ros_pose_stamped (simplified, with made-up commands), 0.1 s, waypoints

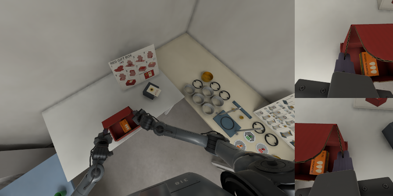R 424 14 188, 56 28 -78, 48 -88 3, 2. L 357 243 188, 63 5 -78, 4 -100 -3, 2. Base. Camera 213 -17 986, 35 -11 -93, -30 -95 0
right_pose: {position: {x: 0.4238, y: 0.0140, z: 0.1883}, orientation: {x: -0.913, y: -0.237, z: -0.325, w: 0.071}}
right_gripper: {position: 0.0018}
left_pose: {position: {x: 0.3572, y: 0.2426, z: 0.1883}, orientation: {x: -0.943, y: -0.016, z: -0.333, w: 0.019}}
left_gripper: {position: 0.0018}
base: {forward: 0.0000, left: 0.0000, turn_left: 0.000}

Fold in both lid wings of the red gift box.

right_pose: {position: {x: 0.4134, y: 0.0257, z: 0.1836}, orientation: {x: -0.923, y: -0.134, z: -0.357, w: 0.053}}
right_gripper: {position: 0.0000}
left_pose: {position: {x: 0.3547, y: 0.2277, z: 0.1830}, orientation: {x: -0.924, y: -0.119, z: -0.362, w: 0.043}}
left_gripper: {position: 0.0000}
base: {forward: 0.0002, left: -0.0005, turn_left: 0.001}
